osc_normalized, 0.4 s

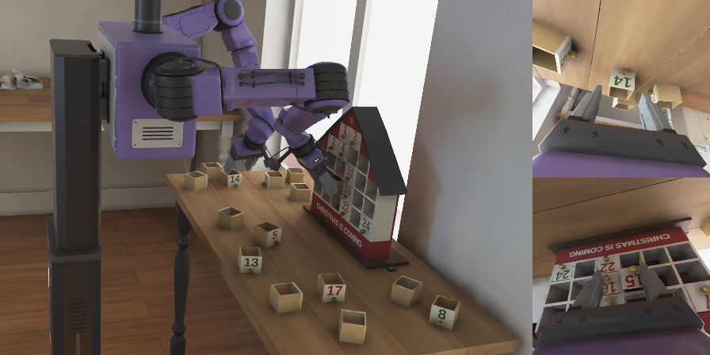R 537 1 929, 58 0 -81, 0 100 0, 63. L 419 382 853, -13 55 -82, -97 -23 -1, 66. Base. Camera -223 -1455 1505, 35 88 -33, 94 -34 9

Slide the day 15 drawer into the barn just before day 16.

[0.127, -0.001, 0.004, 0.000, 0.000, 0.000, -0.35, 0.000, 0.000, 0.000, 0.000, 0.000, 0.000, -0.41, 0.000, 0.000, 0.000]
